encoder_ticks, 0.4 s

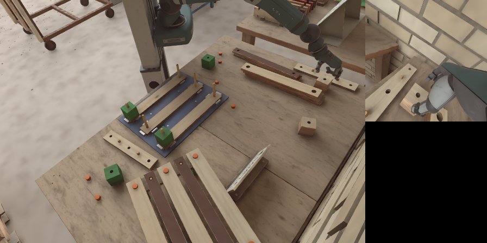R joints 26 67 55 18 19, 762 -319 946, 14 15 -98, 75 -66 0, 46, tips 15 5 125, 15 88 126, 6 43 74. Torso joints 729. Base. Camera 191 -1187 1738, -10 63 -77, 99 1 -12
2348,2816,2679,2256,2267,46,15,5,125,15,88,126,6,43,74,729,0,0,2048

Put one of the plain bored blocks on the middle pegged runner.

2348,2852,2660,2239,2267,46,15,5,125,15,88,126,6,43,74,729,0,0,2048
